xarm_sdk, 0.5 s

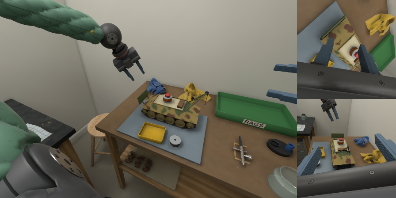R 632 -24 318, 3 100 -7, 94 0 35, 110. L 559 468 231, 48 -17 -86, 70 -52 50, 50. Camera 127 57 481, 65 52 -55, 62 -79 0
right.set_servo_cartesian([632.1, -23.9, 318.4, 101.8, -69.3, 167.4])
right.set_gripper_position(850)
left.set_servo_cartesian([559.1, 468.4, 231.1, 150.0, -7.5, 57.5])
left.set_gripper_position(390)

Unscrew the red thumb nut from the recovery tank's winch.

right.set_servo_cartesian([632.4, -23.8, 318.3, 101.5, -69.3, 167.6])
left.set_servo_cartesian([594.9, 384.4, 218.5, 166.9, -11.1, 30.7])
